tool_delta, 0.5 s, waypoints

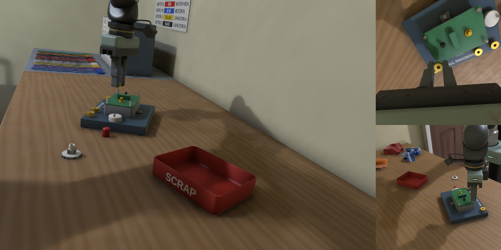R -166 168 785, 0 100 0, -36 0 -93, 16. Camera 256, 5 32 95, 99 -14 0

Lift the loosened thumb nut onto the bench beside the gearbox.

R489509498500501634484
